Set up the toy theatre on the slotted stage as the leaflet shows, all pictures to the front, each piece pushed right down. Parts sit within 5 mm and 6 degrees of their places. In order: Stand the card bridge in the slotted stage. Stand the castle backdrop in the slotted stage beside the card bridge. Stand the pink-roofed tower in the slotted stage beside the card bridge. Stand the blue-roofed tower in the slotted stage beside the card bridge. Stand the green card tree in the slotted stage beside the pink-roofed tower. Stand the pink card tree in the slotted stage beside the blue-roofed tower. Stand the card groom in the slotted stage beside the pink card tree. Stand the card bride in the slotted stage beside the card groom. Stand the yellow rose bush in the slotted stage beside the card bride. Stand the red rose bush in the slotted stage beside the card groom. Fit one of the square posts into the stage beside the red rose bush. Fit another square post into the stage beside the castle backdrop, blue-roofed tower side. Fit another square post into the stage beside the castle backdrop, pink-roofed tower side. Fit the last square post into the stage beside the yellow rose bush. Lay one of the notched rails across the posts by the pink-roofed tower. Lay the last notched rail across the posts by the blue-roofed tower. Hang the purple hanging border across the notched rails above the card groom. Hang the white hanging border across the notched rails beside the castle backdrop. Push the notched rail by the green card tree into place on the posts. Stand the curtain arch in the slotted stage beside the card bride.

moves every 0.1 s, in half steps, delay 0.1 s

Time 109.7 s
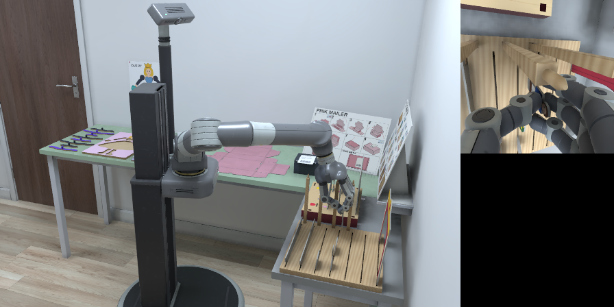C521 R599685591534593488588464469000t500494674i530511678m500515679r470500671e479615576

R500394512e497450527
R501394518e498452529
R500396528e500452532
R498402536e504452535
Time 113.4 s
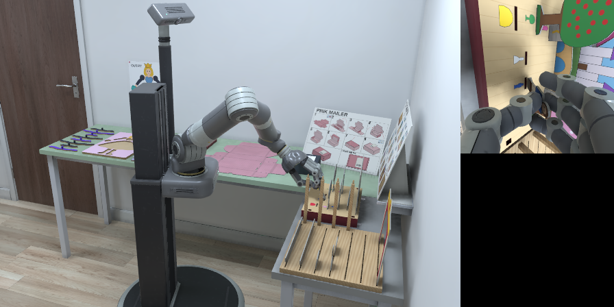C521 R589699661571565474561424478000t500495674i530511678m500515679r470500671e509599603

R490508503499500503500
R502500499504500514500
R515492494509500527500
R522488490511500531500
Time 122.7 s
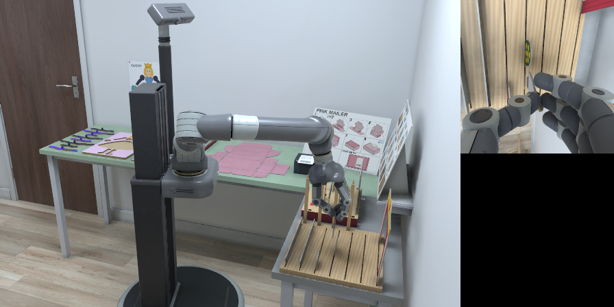C521 R584671564525596491591474468000t500493674i530504674m500513678r470519678e469609577

R511426570e510458529
R513430574e510462529
R512434576501500497500e513464530
R514440582e513466530
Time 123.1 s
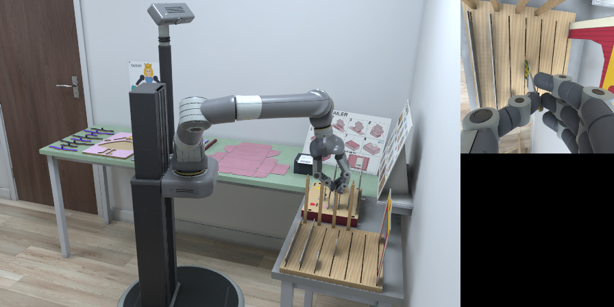C521 R587655580526596491591473468000t500493674i530504674m500513678r470519678e471599584

R512446588e517468529
R514454591499500498500e519470528
R515464593e521474527
R515474598e525478527
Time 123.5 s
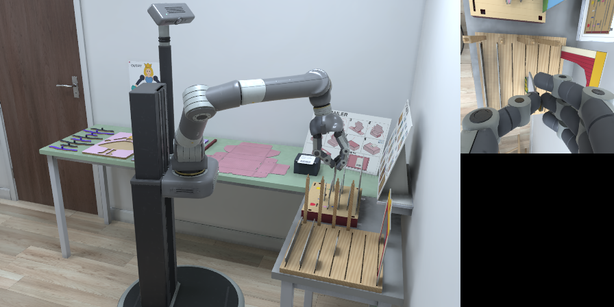C521 R590646598527596490590471468000t500493674i530504674m500513678r470519678e475593591

R516484599501500497500e527482526
R515496600e528488523
R515504600499500498500e532490523
R516512599501500497500e536492523
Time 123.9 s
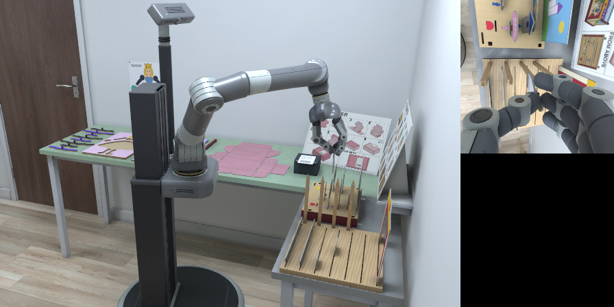C521 R594643623528595489590470468000t500493674i530504674m500513678r470519678e482589597

R515520600501500497500e538496522
R514528596e543500521
R513536594499498498500e545502522
R515546589e548508518
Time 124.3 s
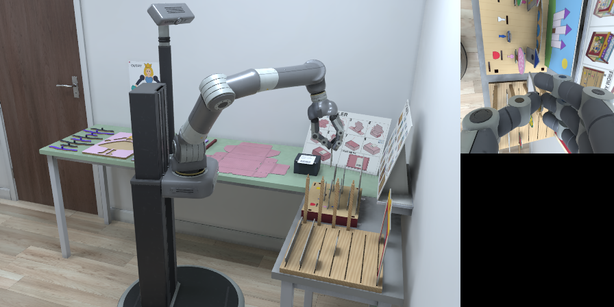C521 R597648642529595489589469468000t500493674i530504674m500513678r470519678e492588602

R514556582501500497500
R511568575
R510574568
R508582558e551530507
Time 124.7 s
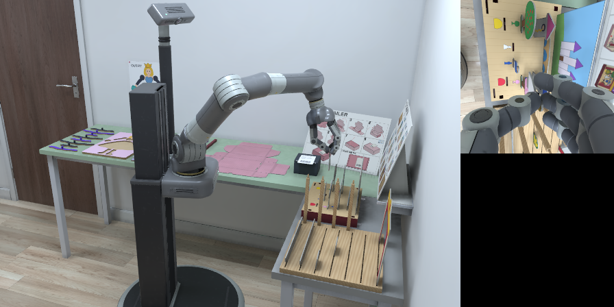C521 R600664662530595488589468468000t500493674i530504674m500513678r470519678e503591607

R507588547e549538501
R504590530e540536497
R503584517e532534495
R501564509e521526492
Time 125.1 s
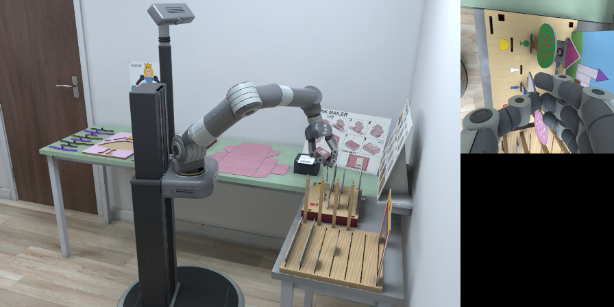C521 R601682669530595489589468468000t500493674i530504674m500513678r470519678e513599607

R499542503e512518493
R499518498
R499504498
R500500500
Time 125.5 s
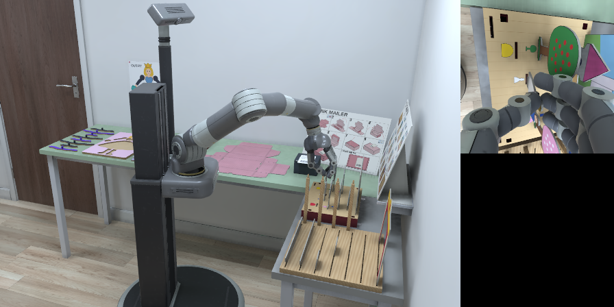C521 R601690670530595489589468468000t500493674i530504674m500513678r470519678e515601607

hold
hold
hold
R490506503495500487500
R482512506489500474500
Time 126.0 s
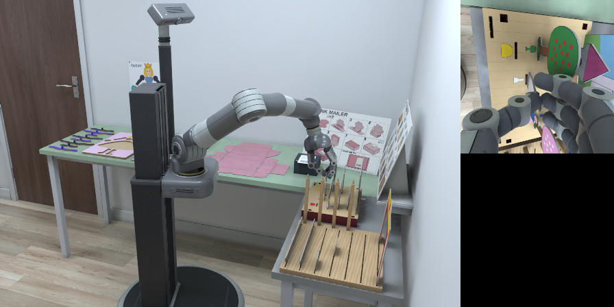C521 R601690670534593488588464468000t500493674i530504674m500514678r470519678e514601607

R476514507489500469500
R477516509489500469500e487480510
R479516508489500469500
R479516508490498471500
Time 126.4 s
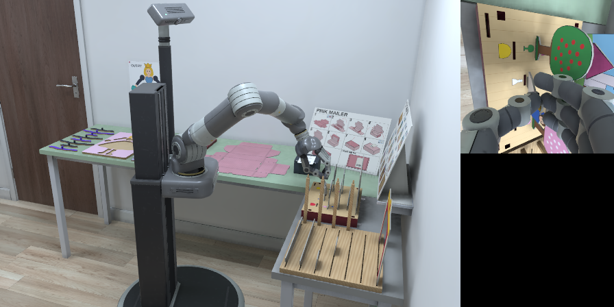C521 R596693672555581480576441472000t500493674i530504674m500514678r470519678e511596609

R479516508488498472500
R481516507489500474500
R483512507494500482500
R487508505
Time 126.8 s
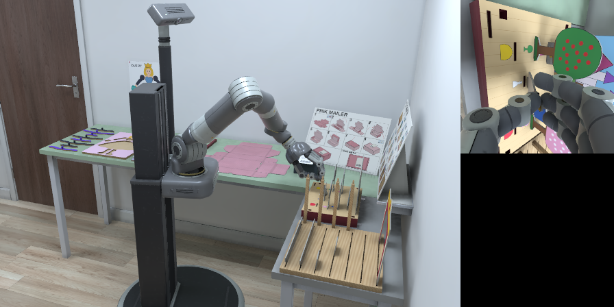C521 R592696673569568476564427478000t500493674i530504674m500514678r470519678e513592616

R489506502
R490506503499500503500
R504498500504500514500
R519490493509500527500
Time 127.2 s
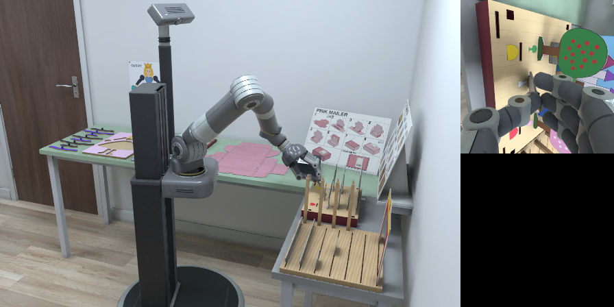C521 R590698674568569475566428478000t500493674i530504674m500513678r470519678e513593615

R525488488512502532500
R527490491511500531500
R528492493511498526500
R529494490510500524500
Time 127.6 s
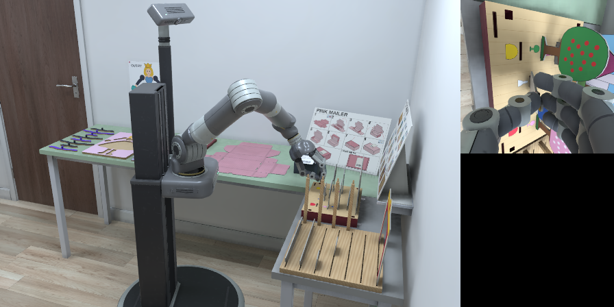C521 R596695672549586482581448472000t500493673i530504674m500514678r470519678e512596609

R528496488509500523500e517526485
R524500490507500519500e518526487
R514502492
R505504497501500502500
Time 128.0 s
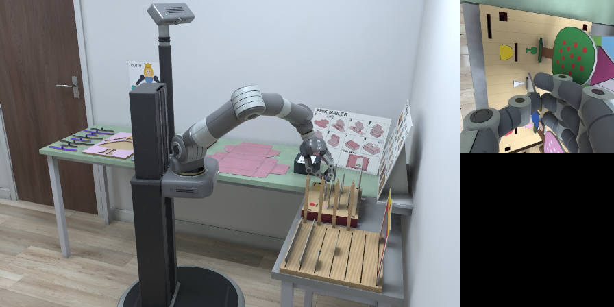C521 R601694670537592487587461470000t500494673i530504674m500514678r470519678e515600608

R500502500500500500500
hold
R500504500
R502510499
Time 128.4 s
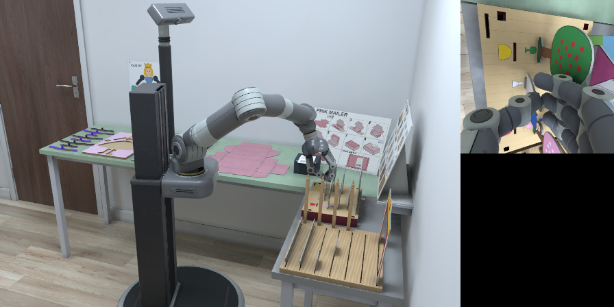C521 R601694670536592487587461470000t500494673i530504674m500514678r470519678e515601607

R504518495
R504522495
R502522496500502500500
R502516499
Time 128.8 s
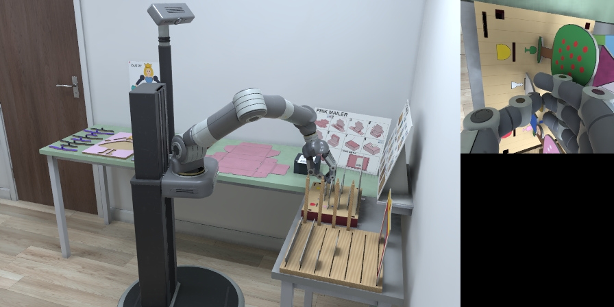C521 R602697670537592487587461469000t500495673i530504674m500515679r470519678e516602607

hold
R501508497500500500500
hold
Rt500488504m500506500
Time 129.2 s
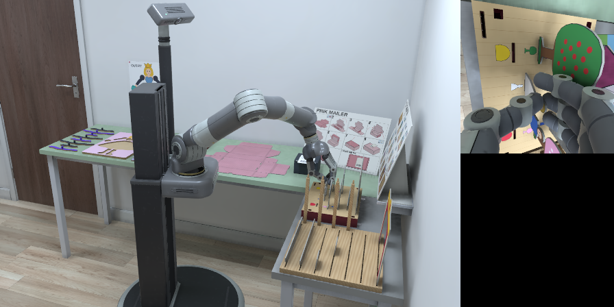C521 R602698670537592487587461469000t500496672i530504674m500516679r470519678e516602607

Rt500488502m500505499
Rt500488502m500505499
Rt500488501m500507500
Rt500488502m500504501
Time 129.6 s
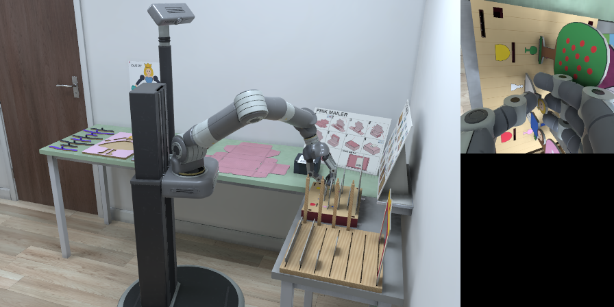C521 R602699669537592487587461469013t500485674i530504674m500521678r470519678e517603607

Rt500492502
hold
hold
Rt500499500m500500499
hold
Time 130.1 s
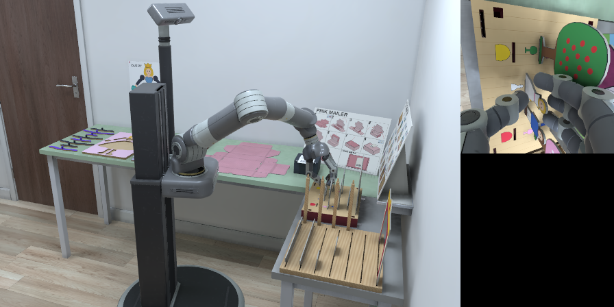C521 R602699669537592487587461469025t500476676i530504674m500524678r470519678e517602607

hold
R500482500t500503500i500515504m500495500
R500462500
R498454497i500513503m500496500
R500454488t500501500i500511503
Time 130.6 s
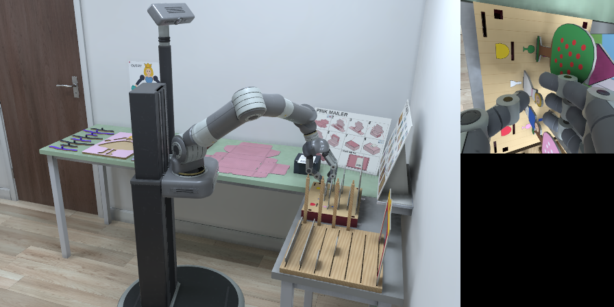C521 R601692669537592487587461469019t500478676i530514677m500520678r470519678e514599608

R500452468i500509502e468488481
R496448446501500502500i500503501
R494438430502500503500i500499500
R492432423502500503500
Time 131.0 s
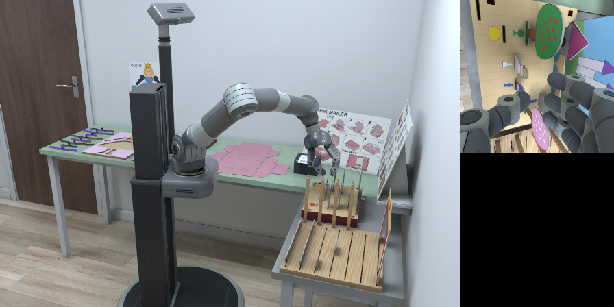C521 R601678656536593488587462469018t500478676i530521679m500520678r470519678e504595603

R492432419500500504500e444486475
R493436413501500506500e451490475
R493444409502500508500e455494478
R491454406503502510500e461496481
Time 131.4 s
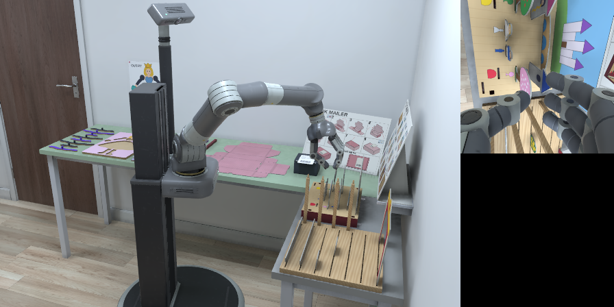C521 R599665639532594489589466469018t500478676i530520678m500520678r470519678e492593597

R491464401503502510500e468500484
R491474398503500512500e476504486
R491486394504500514500e486508488
R493498393503500512500e492510486
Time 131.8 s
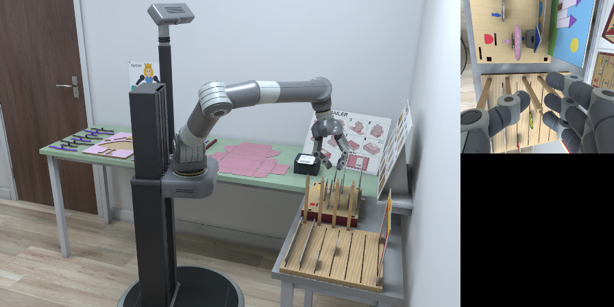C521 R596659616523597492591475467018t500478676i530520678m500520678r470519678e486594593

R492512396503500512500e497516483
R490524397503502512500e501522481
R491538401502502508500e501526478
R490550408501500506500e499530475
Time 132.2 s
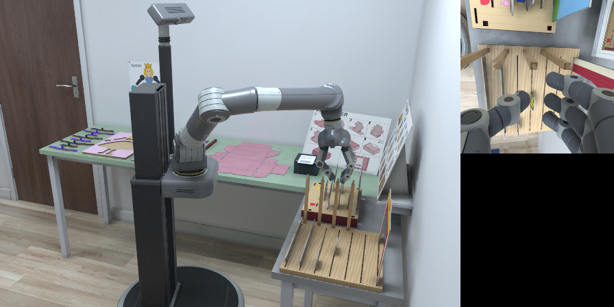C521 R594665593515599495593484466018t500478676i530520678m500520678r470519678e485599589

R491562417501500506500e503536473
R493572425500500504500e504540472
R495580431499500503500e502542471
R493584437e502544471
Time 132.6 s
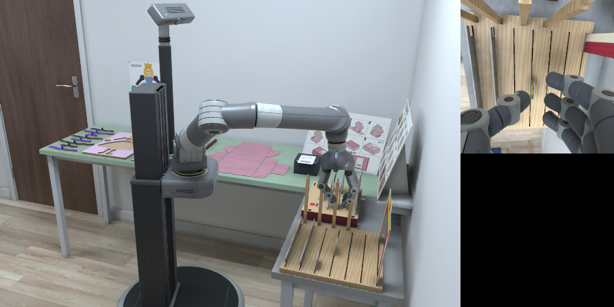C521 R592680576511599497593488466018t500478676i530520678m500520678r470519678e486608582

R496586449498500501500e501546474
R497584463e503542477
R498566480e502532483
R499544494e500522488
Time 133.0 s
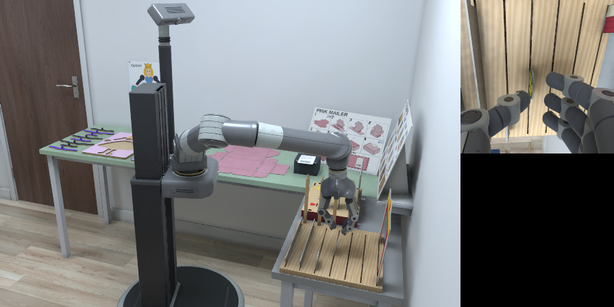C521 R592699567511599496594489467018t500478676i530520678m500520678r470519678e487617577

R498520501
hold
R500498500
hold
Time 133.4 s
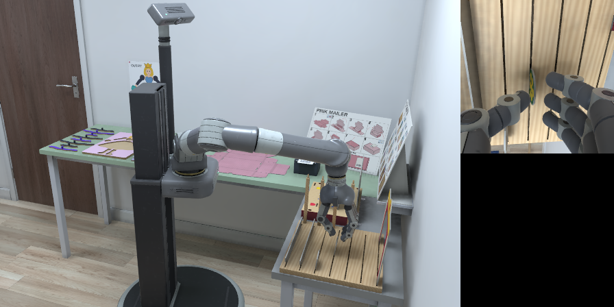C521 R592701567511599496594488467018t500478676i530520678m500520678r470519678e486618576

R500504500t500504500i500495500m500496500r500495500
R498518501t500505500i500494500m500495500
R498536501t500505500i500494500m500495500r500494500
R498542501t500505500i500494500m500495500r500494500
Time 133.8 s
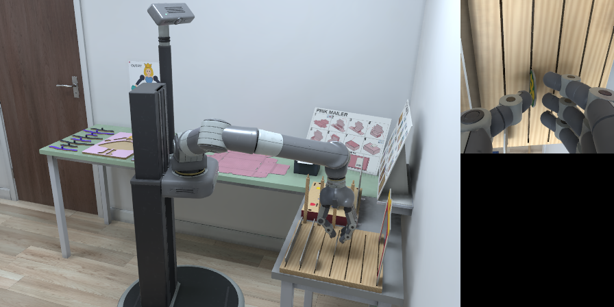C521 R591705567511599496594488467010t500482676i530514679m500515678r470515678e487620576

R499538503t500505500i500494500m500495500r500494500
R498522501t500505500i500494500m500495500r500494500
Rt500505500m500495500r500495500
Rt500503499i500498499m500499500r500498499
